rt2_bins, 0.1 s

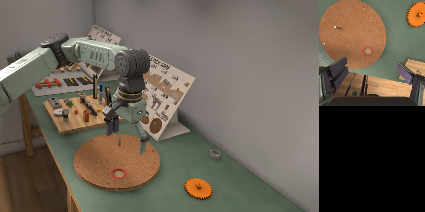R 540 -256 130, 2 0 -100, -5 -100 0, 118. Base. Camera 82 -665 560, 74 51 -44, 61 -78 13

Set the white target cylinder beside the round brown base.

0 144 121 123 128 125 124 85 128 128 128
